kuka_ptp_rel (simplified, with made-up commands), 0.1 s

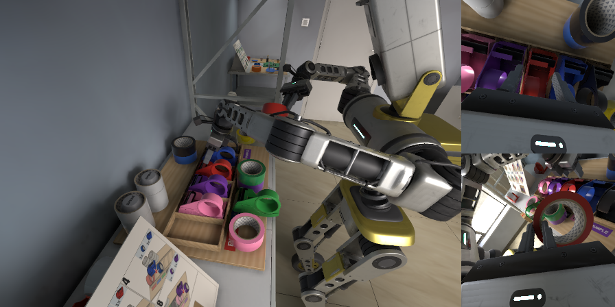R joints 88 115 -72 141 145 -51 -23, 287 -223 277, 40 79 -46, 72 -59 -38, 17. L joints 103 -7 -111 58 93 -67 63, 569 -78 129, 37 -2 -93, -6 -100 0, 60. Torso joints 449. Base. Camera 421 546 605, 8 -80 -59, -99 -11 1

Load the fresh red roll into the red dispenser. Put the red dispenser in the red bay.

R: PTP_REL {A1 0.02, A2 0.05, A3 0.03, A4 0.05, A5 0.02, A6 -0.01, A7 0.02}
R: GRIP(0.2)
L: PTP_REL {A1 -1.08, A2 -0.45, A3 -0.21, A4 -1.31, A5 -0.45, A6 0.51, A7 -0.57}
